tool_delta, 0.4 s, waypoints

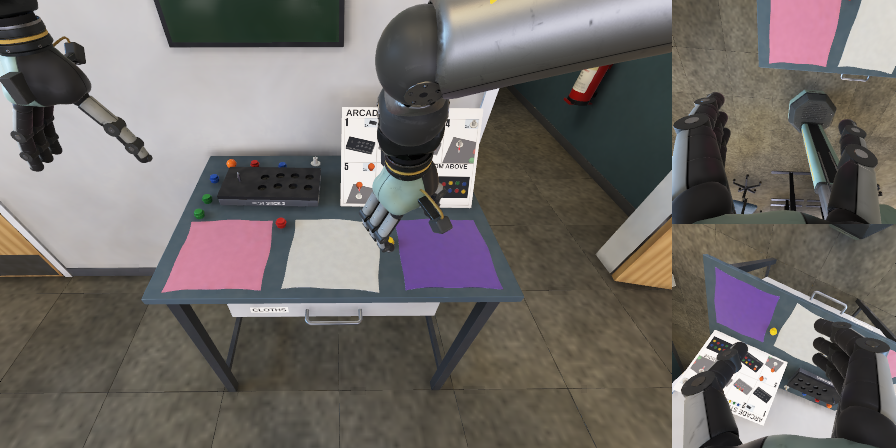R 115 382 381, 14 96 22, -88 23 -42, 77, tips 0 -53 145, 23 42 146, 0 42 146, -23 42 146. L -373 270 421, 0 100 0, 100 0 0, 126, tips 0 76 145, 23 -74 147, 0 -74 147, -23 -74 147. Base. Head 0 45. Camera 1495, 0 71 70, 100 0 0

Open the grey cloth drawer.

R510535552511489474473t500515500i500488500m500488500r500488500 L500500500 B500500500 E499500
